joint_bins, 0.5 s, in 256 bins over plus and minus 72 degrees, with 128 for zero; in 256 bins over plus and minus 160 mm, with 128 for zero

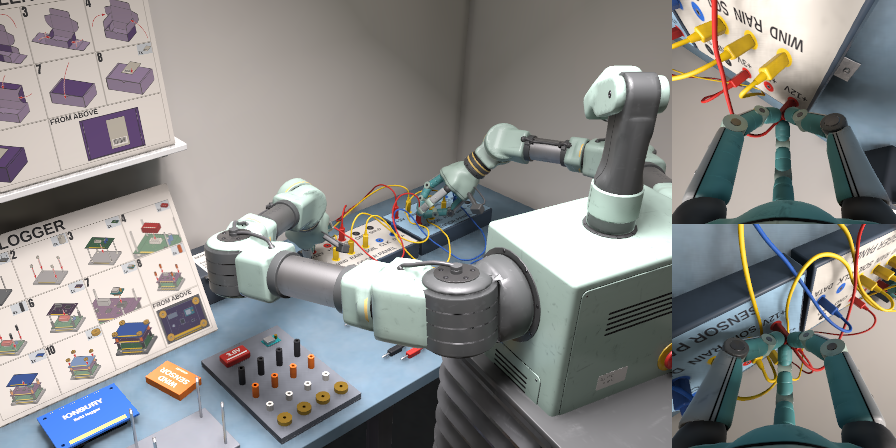R joints 80 34 -87 62 124 -57 -29, 699 -160 78, 37 56 -74, 34 66 67, 5, tips 0 -8 145, 9 8 146, -10 7 146. L joints 80 35 -90 85 78 -52 40, 687 131 78, 58 -34 -74, -62 40 -67, 6, tips 0 10 145, 9 -7 146, -9 -7 146. Torso joints 369. Base. Camera -603 701 910, 78 -38 -49, -44 -90 0

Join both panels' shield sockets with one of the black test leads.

137 133 123 138 130 125 136 48 128 125 128 132 129 129 126 129 128 136 131 128 136 135 118 134 46 128 130 128 132 128 128 125 127 128 128 128 128 128
